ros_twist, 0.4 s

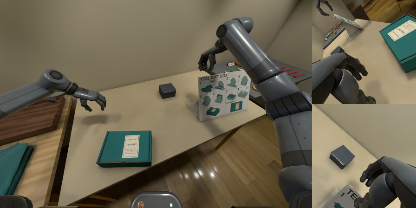R 703 -292 1094, -13 -7 -99, 91 40 -15, 36, tips 17 20 124, 26 73 124, 6 73 125, -15 73 121. L 529 339 946, 1 0 -100, -23 97 0, 50, tips 17 -14 124, 27 -80 124, 6 -80 124, -16 -80 121. Base. Head 0 45. Camera 127 0 1381, 71 0 -71, 0 -100 0

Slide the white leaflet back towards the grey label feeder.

right_twist: {linear: {x: 0.000, y: 0.000, z: 0.000}, angular: {x: 0.00, y: 0.00, z: 0.00}}
right_gripper: {position: 0.036}
right_thumb: {thumb_x: 0.000, thumb_y: 0.000, thumb_z: 0.000}
right_index: {index_x: 0.000, index_y: 0.000, index_z: 0.000}
right_middle: {middle_x: 0.000, middle_y: 0.000, middle_z: 0.000}
right_ring: {ring_x: 0.000, ring_y: 0.000, ring_z: 0.000}
left_twist: {linear: {x: 0.000, y: 0.000, z: 0.000}, angular: {x: 0.00, y: 0.00, z: 0.00}}
left_gripper: {position: 0.050}
left_thumb: {thumb_x: 0.000, thumb_y: 0.000, thumb_z: 0.000}
left_index: {index_x: 0.000, index_y: 0.000, index_z: 0.000}
left_middle: {middle_x: 0.000, middle_y: 0.000, middle_z: 0.000}
left_ring: {ring_x: 0.000, ring_y: 0.000, ring_z: 0.000}
cmd_vel: {linear: {x: 0.000, y: 0.000}, angular: {z: 0.000}}
head: {pan: 0.00, tilt: 0.00}
